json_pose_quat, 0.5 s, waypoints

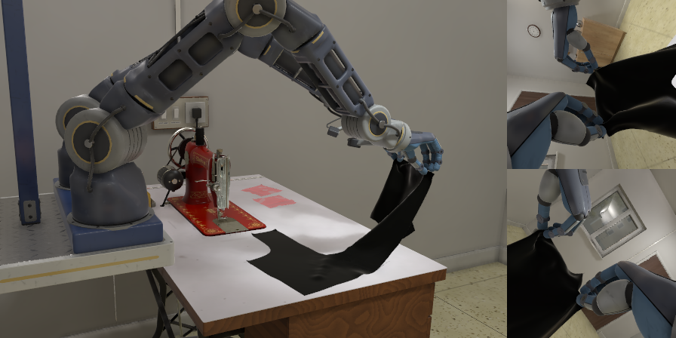R 850 -281 217, 50 -4 -86, 86 11 50, 0, tips 15 33 104, 18 45 105, 3 44 104, -10 44 101. L 882 -155 217, 49 -4 -87, -25 95 -18, 0, tips 14 -33 105, 18 -45 104, 3 -44 104, -10 -44 101. Camera 46 -1087 455, 42 88 -22, 90 -43 1
{"right": {"position": [0.850, -0.281, 0.217], "rotation": [0.204, 0.649, 0.715, 0.161], "gripper": 0.000, "thumb": [0.015, 0.033, 0.104], "index": [0.018, 0.045, 0.105], "middle": [0.003, 0.044, 0.104], "ring": [-0.010, 0.044, 0.101]}, "left": {"position": [0.882, -0.155, 0.217], "rotation": [0.250, -0.147, 0.955, -0.058], "gripper": 0.000, "thumb": [0.014, -0.033, 0.105], "index": [0.018, -0.045, 0.104], "middle": [0.003, -0.044, 0.104], "ring": [-0.010, -0.044, 0.101]}}

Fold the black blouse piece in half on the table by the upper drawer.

{"right": {"position": [0.846, -0.275, 0.196], "rotation": [0.188, 0.613, 0.752, 0.154], "thumb": [0.015, 0.034, 0.104], "index": [0.017, 0.044, 0.105]}, "left": {"position": [0.869, -0.142, 0.182], "rotation": [0.227, -0.198, 0.953, -0.038], "thumb": [0.014, -0.034, 0.104], "index": [0.018, -0.044, 0.104], "middle": [0.003, -0.045, 0.104]}}
